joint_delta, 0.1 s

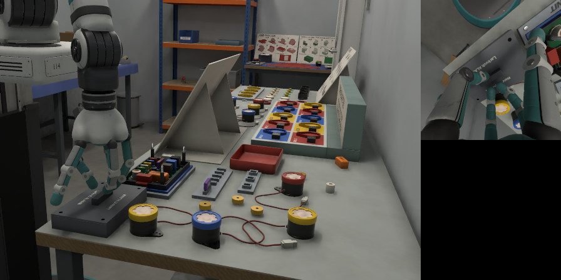R joints 37 32 128 0 20 -37, 380 -236 862, 0 0 -100, 100 0 0, 22, tips 0 -19 146, 98 -32 141, 11 16 146, -10 15 146, -99 -32 140. Torso joints 734. Base. Camera 761 -900 1168, -24 93 -28, 97 26 4

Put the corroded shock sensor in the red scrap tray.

R491436533499532495503t500498500i510497493m500500500r498502500l489496492
